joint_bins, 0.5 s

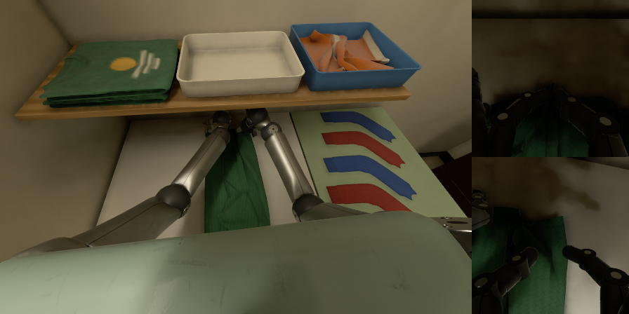R joints 19 3 -15 91 -16 -79 108, 659 -121 822, 49 6 -87, 22 -97 6, 26, tips 0 -23 145, 23 102 129, 0 21 146, -23 102 129. L joints 32 -10 -32 60 27 -62 93, 720 9 780, 56 4 -83, -6 -99 -9, 0, tips 0 10 146, 23 -85 143, 0 -7 148, -23 -77 145. Torso joints 747. Base. Head -6 59. Camera 123 -8 1458, 51 -6 -86, -11 -99 0

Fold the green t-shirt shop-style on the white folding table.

128 128 128 128 128 128 128 53 128 128 128 128 128 128 128 128 128 128 128 128 123 132 130 136 128 127 125 0 128 128 128 128 128 128 128 128 128 128 128 128 128 128 128 128 128 128
